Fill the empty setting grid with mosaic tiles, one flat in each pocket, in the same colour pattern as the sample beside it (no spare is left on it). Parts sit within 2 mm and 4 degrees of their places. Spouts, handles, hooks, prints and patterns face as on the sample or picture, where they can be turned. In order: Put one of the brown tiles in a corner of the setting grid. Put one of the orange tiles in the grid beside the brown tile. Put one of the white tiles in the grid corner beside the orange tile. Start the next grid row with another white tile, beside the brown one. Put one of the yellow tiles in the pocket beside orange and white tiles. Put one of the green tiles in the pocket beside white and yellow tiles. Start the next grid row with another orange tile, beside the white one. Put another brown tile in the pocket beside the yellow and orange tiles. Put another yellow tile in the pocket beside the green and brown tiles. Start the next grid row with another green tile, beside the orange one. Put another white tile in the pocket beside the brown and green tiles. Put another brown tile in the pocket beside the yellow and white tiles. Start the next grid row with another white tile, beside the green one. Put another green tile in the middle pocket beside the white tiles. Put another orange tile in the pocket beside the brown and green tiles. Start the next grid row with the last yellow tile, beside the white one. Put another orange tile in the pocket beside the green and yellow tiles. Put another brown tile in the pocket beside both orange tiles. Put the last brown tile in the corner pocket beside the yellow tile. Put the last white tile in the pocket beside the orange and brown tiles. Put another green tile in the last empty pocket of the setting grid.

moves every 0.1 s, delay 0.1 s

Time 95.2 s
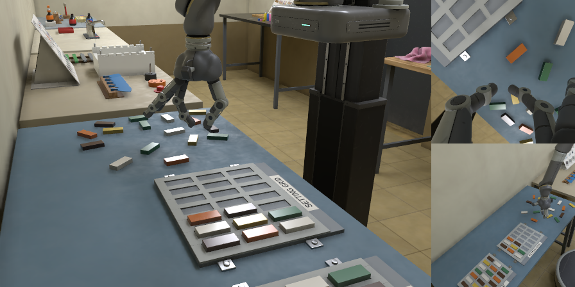C521 R492587502499600501404499528021t500476676i530625657m500521678r470625657e515426531

R489512538500486501500e486506520
R492513531501488500500
R494513522501492500500
R496511513500495500500
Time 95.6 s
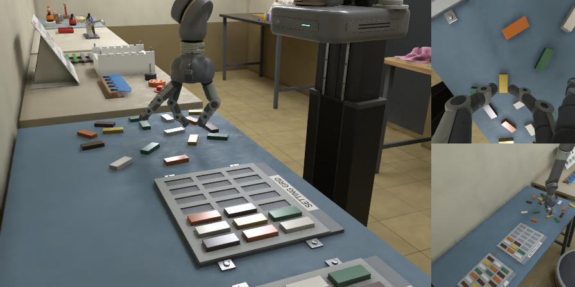C521 R488593518498600500400498507021t500476676i530625657m500521678r470625657e508430541

R498508506
R499505502
R500503500
hold
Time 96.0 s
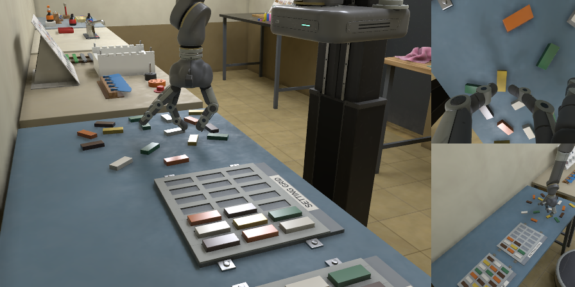C521 R487596520499600500400499505021t500476676i530625657m500521678r470625657e506432541

hold
hold
R500506500t500505500m500495500
R500512499
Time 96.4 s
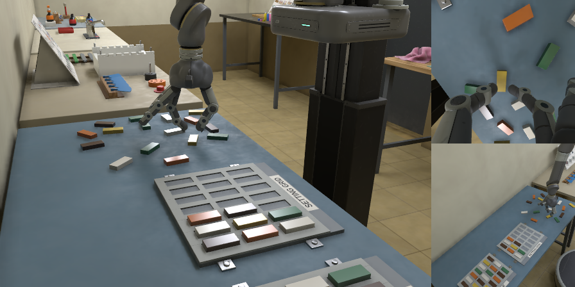C521 R487596520498600500400498506021t500476676i530625657m500521678r470625657e506432540

R500513499t500505500
R500510500t500505500m500495500
R501505500t500505500m500495500
R500501500t500505500m500495500
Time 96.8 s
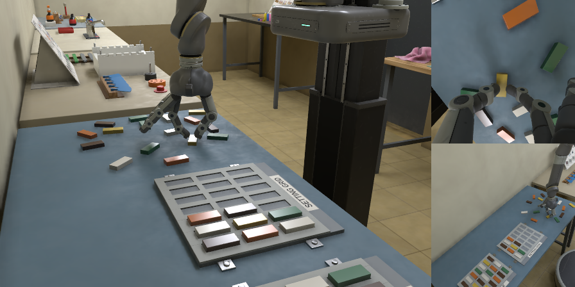C521 R487601520499600500400499506010t500482676i530625657m500515678r470625657e504436536

Rt500505500m500495500
Rt500505500m500495500
R500501500t500505500m500499500
Rt500501500m500498499
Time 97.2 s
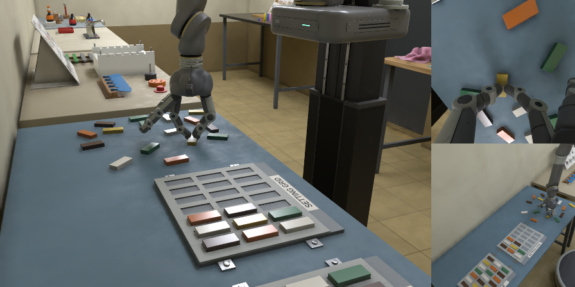C521 R487601520498600500400498506001t500487676i530625657m500511679r470625657e504436536

Rt500503498i500498502m500494497r500498502
Rt500505497i500494505m500489495r500495505
R500499500t500507497i500493506m500486494r500493506
R501496499i500492506r500492506
R502491496500503501500i500492506r500492506
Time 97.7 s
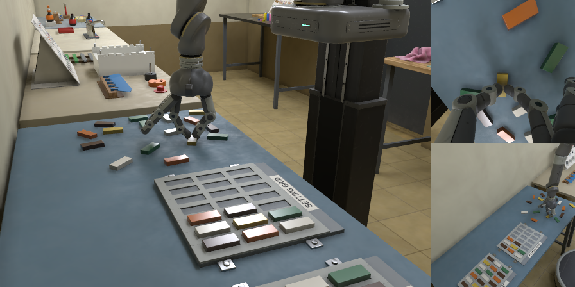C521 R487601520499600500400499506001t500487676i530619662m500511678r470620661e504435536

R504485491500506501500i500492506r500492506
R509482482501510500500i500492505r500492505
R514481473501513500500i500492505r500492505
R518483463501514501500i500492505r500492505
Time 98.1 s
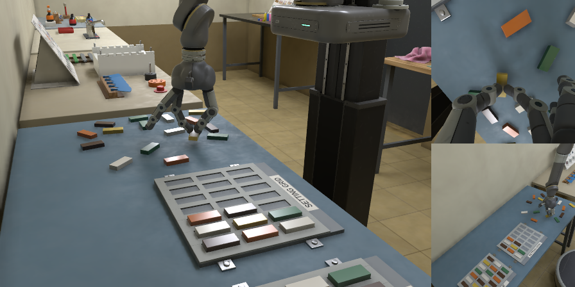C521 R490594514498600501402498517001t500486676i530610668m500511678r470610668e511429533

R521486457501515501500i500492505r500492505
R522489455501515500500i500492505r500492505e521495475
R521491455501514500500i500494503r500493504e519498477
R521493456501514501500e520500475
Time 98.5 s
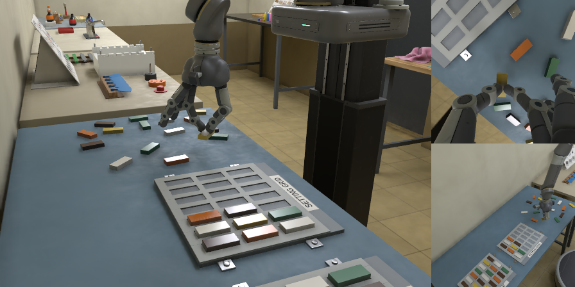C521 R498589497497600503407496537001t500486676i530602673m500511678r470602673e520427524

R522494455500515501500e521502474
R523496454500515500500i500497501r500498501
R522498455500514500500
R522499455501514500500
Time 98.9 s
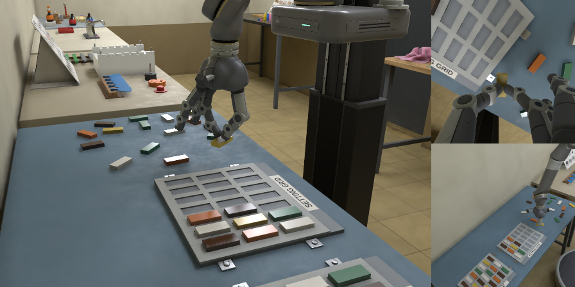C521 R510586475497600505420495560001t500486676i530597675m500511678r470598676e531428509

R522499454501515500500
R522501454500515500500
R522503455500514500500e515515476
R522505455501514500500e515518475
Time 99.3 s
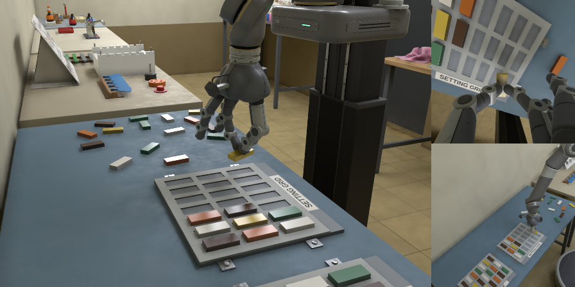C521 R518586457498600507434494575001t500486676i530596676m500511678r470597676e537432500

R521506455501515500500e515520475
R519508460500515501500e514521477
R516510466500513501500
R512512475500510500500
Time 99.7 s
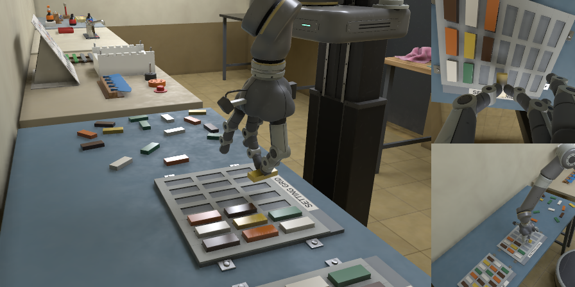C521 R529589436499600509455492589001t500486676i530596676m500511678r470597676e545444487

R508512483499507500500
R504509491499504500500
R501506497
R500503500
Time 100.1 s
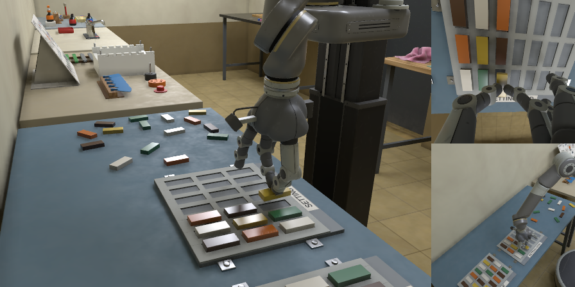C521 R532594429500600509464492593001t500486676i530596676m500511678r470597676e547449483

R500502501
hold
hold
R500499500500501500500
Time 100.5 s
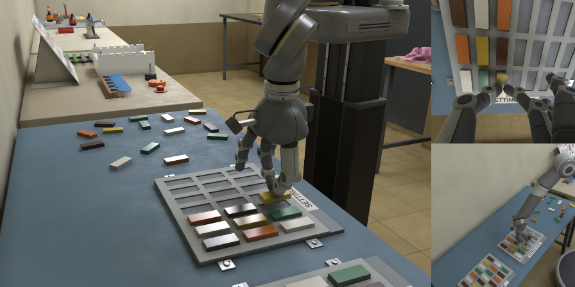C521 R532595429500600509463492593001t500486676i530596676m500511678r470597676e547449483

hold
R500501500
R500504500
R500507500
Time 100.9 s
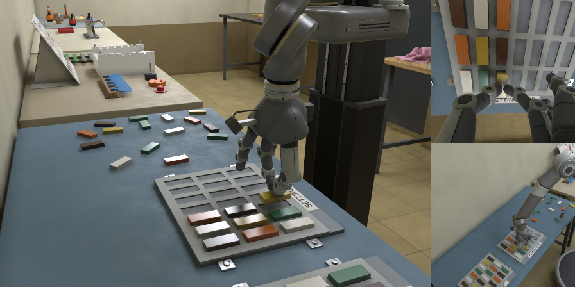C521 R532595429501600509464492593001t500486676i530596676m500511678r470597676e547450483

R500507500
R499505499
R499503499
R499502499499500500500
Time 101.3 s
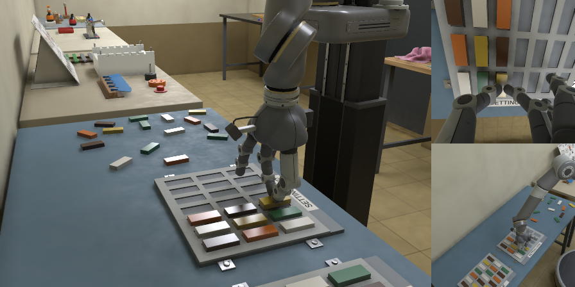C521 R532598429501600509464492593001t500486676i530596676m500511678r470597676e547452482

R499502500496500500500
R500502502494500500500
R500501503494500500500
R500501503496500500500
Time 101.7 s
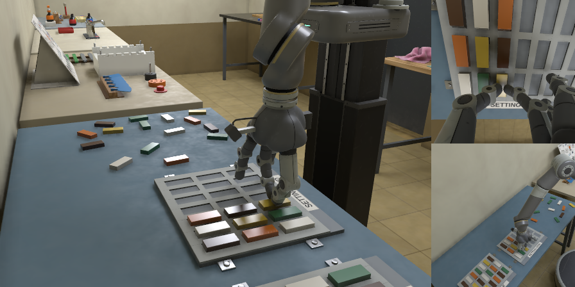C521 R532599429500600504464496593001t500486676i530596676m500511678r470597676e546450483

R500500502498500500500
hold
hold
Ri500499500m500488495
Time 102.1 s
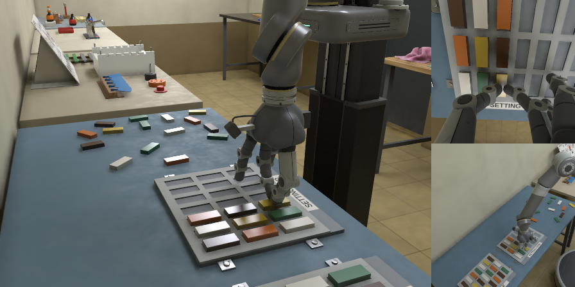C521 R532599429501600500464500593001t500486676i530595676m500510678r470597676e545449484

Rt500504497i500507497m500493496r500507496
Rt500496499i500517491m500503499r500519488
Rt500491500i500526484m500510500r500520487
Rt500490500i500521485m500512500r500518488
Rm500509501r500513490
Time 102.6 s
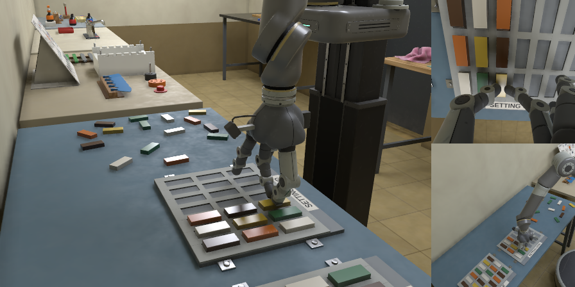C521 R532599430501600500464500593010t500482676i530615665m500515678r470614665e545449484

Rt500496500i500506495r500509493
Rt500499500i500503497
R500499500i500506495
R500496500500499500500
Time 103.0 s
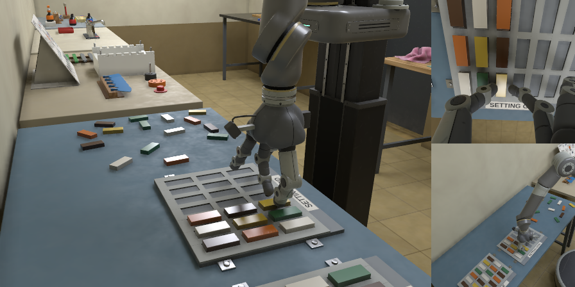C521 R532599429500600500464500593021t500476676i530620661m500521678r470623658e545449484

R499492501500498500500
R495485506500495500500i500503497
R489479512500492500500
R481478521500491500500
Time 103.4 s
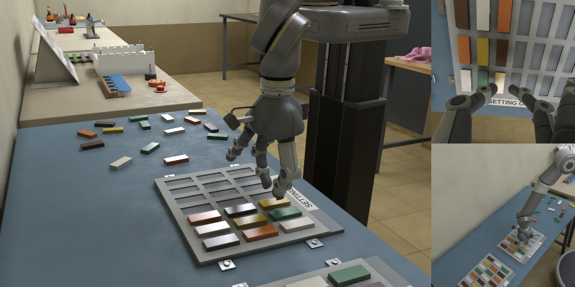C521 R530594431500600500459500591021t500476676i530624658m500521678r470624658e544446486

R474480528500491500500i500503497
R468484533501490500500e477482526
R466487535501490500500
R465491536500491500500
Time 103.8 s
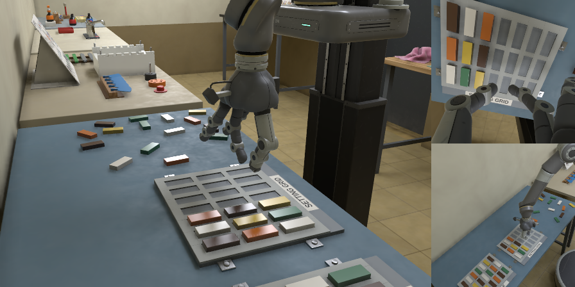C521 R518586444500600500446500584021t500476676i530622659m500521678r470624658e537437496

R466494537500491500500
R466496537501491500500
R465498537501491500500
R465500537501491500500
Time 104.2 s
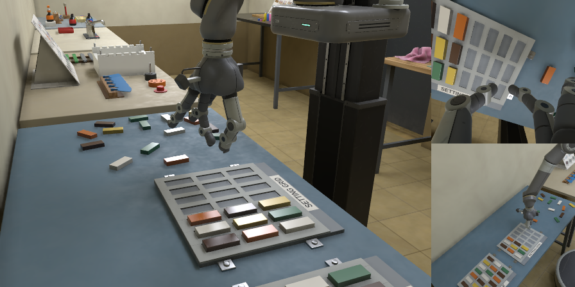C521 R501583462500600500433500574021t500476676i530622659m500521678r470624658e525431510

R465501537501491500500
R466502537500491500500e477501526
R466503537500491500500e477502527
R465505537501491501500e478504525
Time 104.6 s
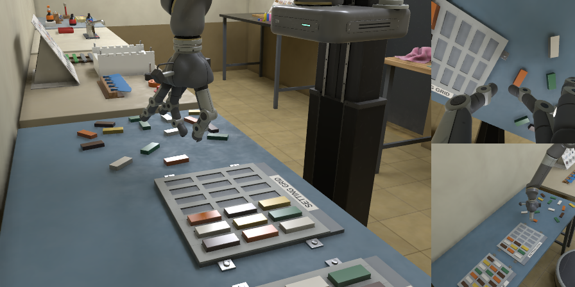C521 R487584477500600501424499565021t500476676i530622659m500521678r470624658e518431519

R465507536500491501500e479506524
R466508536500491500500e479508524
R466509536500491500500e480510524
R470512532500491501500e481511521
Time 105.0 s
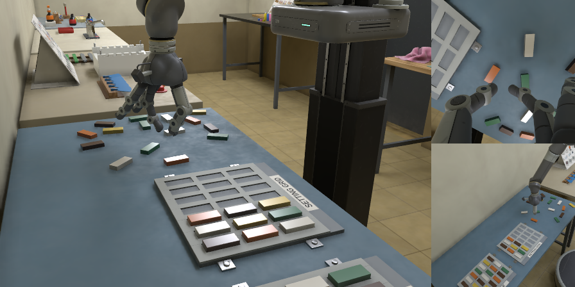C521 R471587493499600501415499553021t500476676i530622659m500521678r470624658e508434530

R475513527500491501500
R482513520501492500500
R487513513501494500500
R493510507500497501500
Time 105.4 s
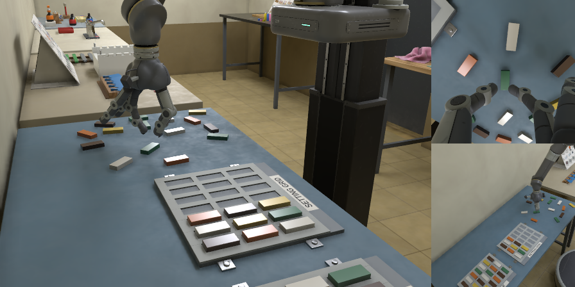C521 R461594504499600501409499540021t500476676i530622659m500521678r470624658e499440539

R497506503500499501500
R500504501
hold
hold
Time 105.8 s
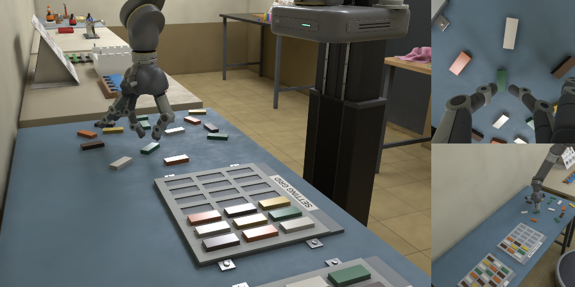C521 R460596505499600501408498540021t500476676i530622659m500521678r470624658e498442539

hold
R500506499t500504500i500502498m500496500
R500512498500501500500t500505500m500495500
R500512499t500505500m500495500
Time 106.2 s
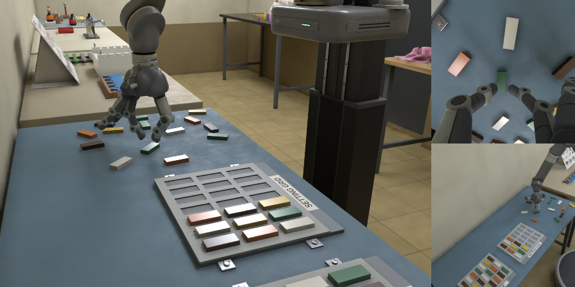C521 R460598505498600501408498540019t500478676i530622659m500520678r470624658e498442538

R500509500t500505500i500503497m500495500
R500505500t500505500m500495500
R500502500t500505500m500495500
Rt500505500m500495500
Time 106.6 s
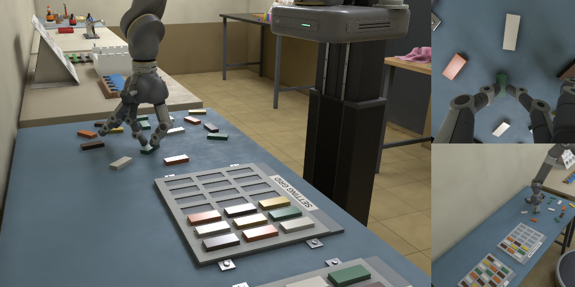C521 R460601504499600501409498540006t500484676i530621660m500513678r470624658e496446536

Rt500505500m500495500
Rt500505500m500499500
Rt500502500m500498499
Rt500503498i500503497m500494497r500499500
Rt500505497i500499500m500489495r500497503
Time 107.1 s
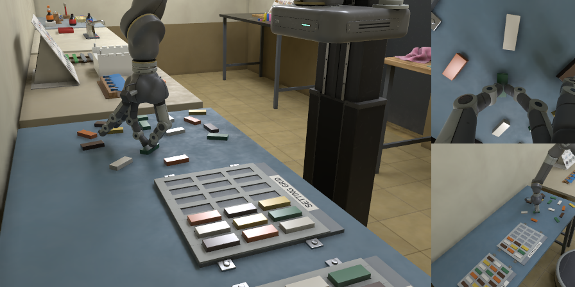C521 R460601504498600501409498540001t500488676i530621660m500512679r470624658e496445536

R500499500t500507496i500495504m500486494r500492506
R501496499t500507497i500493505r500492506
R502490496500502500500i500494504r500492506
R504485492500505500500i500496503r500492505
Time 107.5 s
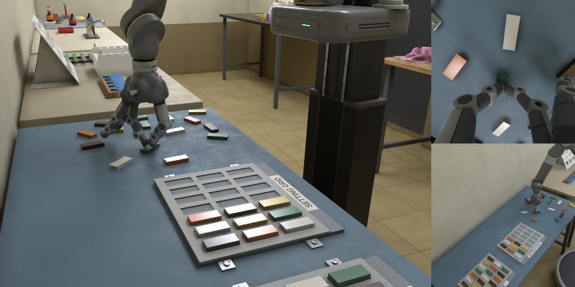C521 R460600504499600501409498540001t500487676i530613667m500511678r470616664e497445536

R508482482501508501500r500492505
R512481473501510501500i500502499r500492505
R515482463501511500500r500492505
R518485459501511500500r500492505e517495475
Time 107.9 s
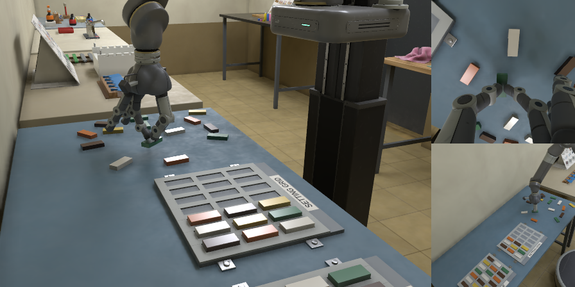C521 R464592495498600502415497552001t500487676i530608670m500511678r470606671e504439529

R519489457501511501500e517498473
R519492456501511501500
R519494456501511500500
R520495456501511500500
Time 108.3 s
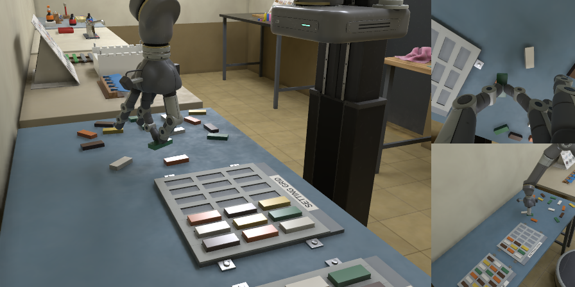C521 R473587476497600504425495567001t500487676i530608670m500511678r470599675e512439516

R519497456501511500500
R519498455501511500500
R520500455501510500500
R520502456501510500500e513516474
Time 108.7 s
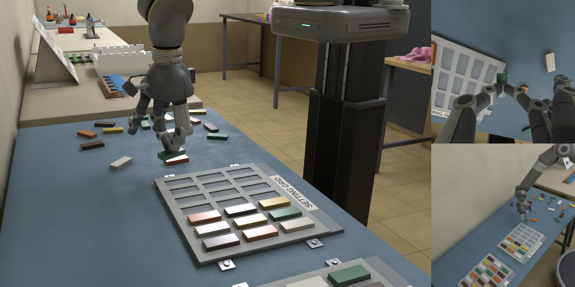C521 R480586458498600506437494577001t500487676i530608670m500511678r470599675e518442507

R519504456501511501500e512518475
R519506456500511501500e513521474
R517508460500511500500
R515510466500510500500
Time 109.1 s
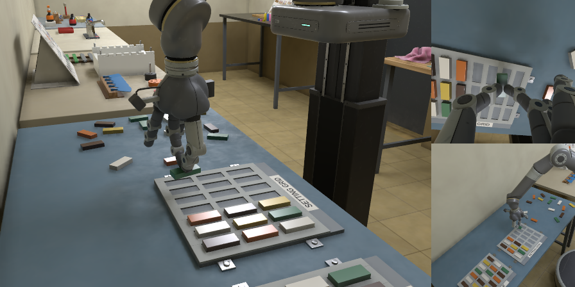C521 R490588436499600508452492588001t500487676i530608670m500511678r470599675e525452492

R510511475500508500500
R507511484500506500500
R504509492500504500500
R501507497
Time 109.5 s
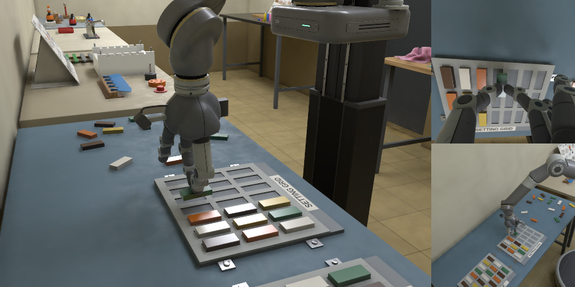C521 R494593427500600509462491592001t500487676i530608670m500511678r470599675e528459487

R500504499
hold
hold
hold
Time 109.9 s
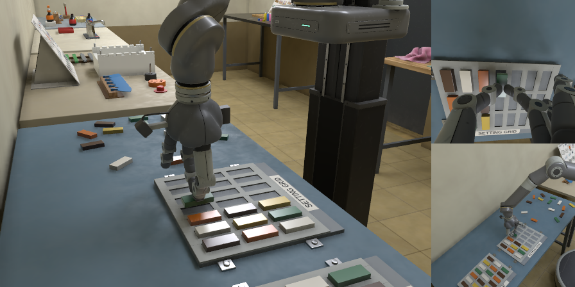C521 R495595426500600509464491593001t500487676i530608670m500511678r470599675e528461486

R500504499
R499509499
R500509499
R500505499
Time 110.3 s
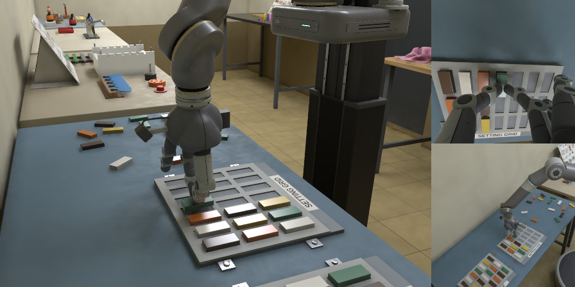C521 R495597425501600509464492593001t500487676i530608670m500511678r470599675e528463485

R499502499
R499501499499500500500
R499502501496500500500
R500502503494500500500
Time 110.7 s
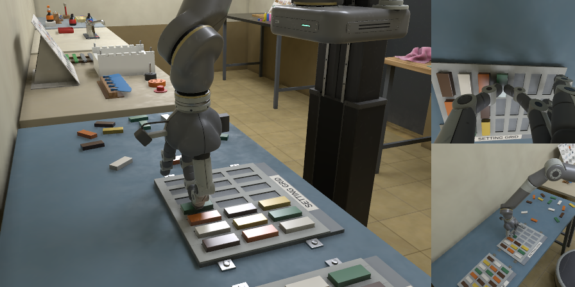C521 R494599425500600507464494593001t500487676i530608670m500511678r470599675e527463486

R500501503494500500500
R500501502495500500500
hold
R501500501
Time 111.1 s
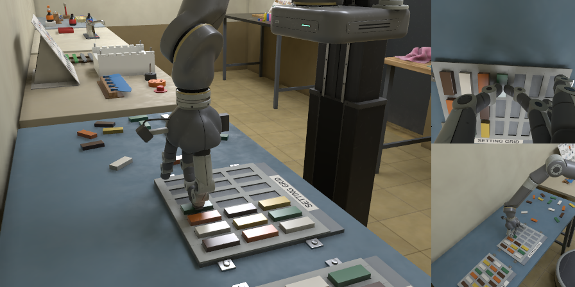C521 R494599426500600500464500593001t500487676i530608670m500511678r470599675e525460488

hold
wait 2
Rt500503498i500504497m500493496r500506496
Rt500496499i500507495m500503498r500518489
Rt500491500i500514489m500509500r500519488
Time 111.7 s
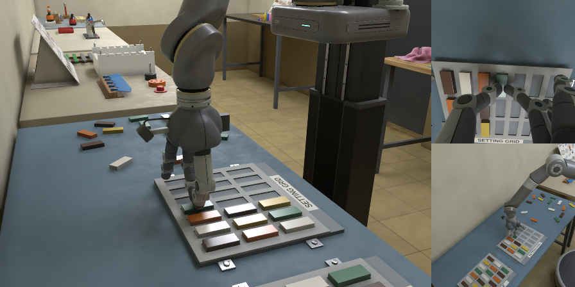C521 R495599426500600500464500593001t500486676i530609670m500511678r470600675e525460488

Rt500490500i500512490m500511501r500515489
Ri500510492r500508494
Rt500496500i500505496r500508493
Rt500499500i500505496
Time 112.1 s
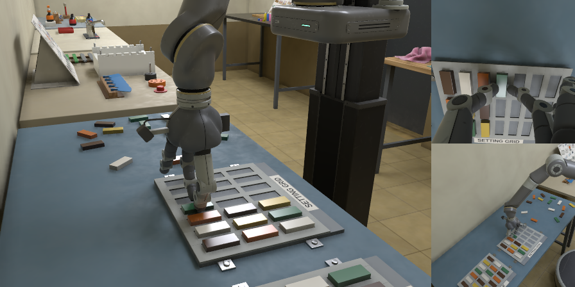C521 R495599426500600500464500593019t500478676i530620661m500520678r470619662e525460488

R499499500
R499496501500501500500
R499491503500503500500
R499485508500506500500
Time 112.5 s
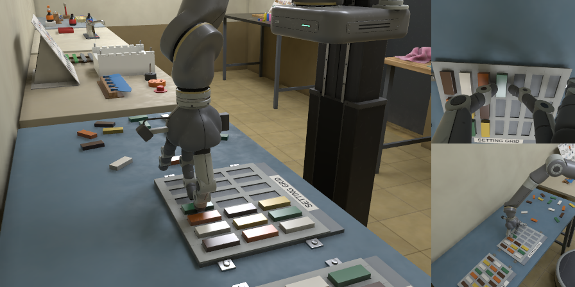C521 R494598426500600500465500594021t500477676i530625657m500521678r470624657e525458489

R497480516500509500500
R494478529500511500500
R492479539501513500500
R491482546501514500500e496471524
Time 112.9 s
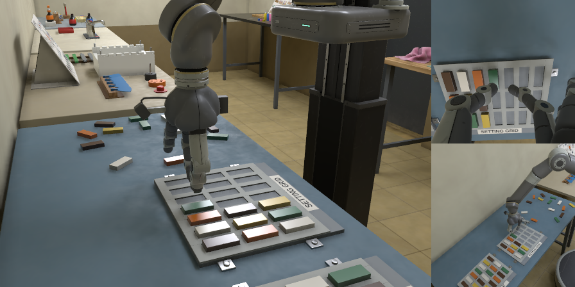C521 R493591433500600500477500597021t500477676i530625657m500521678r470624657e526450493

R490486550501514500500e494473526
R490490552500514499500e496476525
R490492552500514499500e497480523
R490494552501514500500e496482523
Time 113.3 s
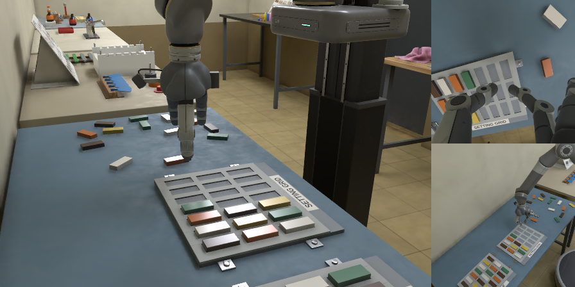C521 R489584455500600499499501600021t500477676i530625657m500521678r470624657e525437504

R490496552501514500500
R490497552501513499500
R489497552501513499500
R489498552501514500500
